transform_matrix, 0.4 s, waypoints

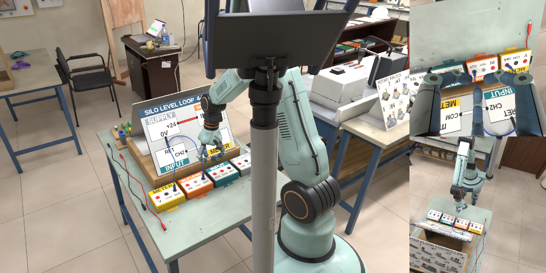R 429 54 195, 0 11 -99, 65 76 9, 23, tips 0 -19 133, 17 10 133, -17 10 133. Base. Camera -372 534 907, 73 -42 -54, -52 -86 -2
matrix: -0.763 0.646 0.001 0.429 0.642 0.758 0.114 0.054 0.073 0.087 -0.994 0.195; gripper: 0.023; thumb: 0.000 -0.019 0.133; index: 0.017 0.010 0.133; middle: -0.017 0.010 0.133
base: 0.000 0.000 0.000

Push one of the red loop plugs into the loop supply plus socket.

matrix: -0.489 0.838 -0.243 0.406 0.865 0.502 -0.009 0.186 0.115 -0.214 -0.970 0.185; gripper: 0.024
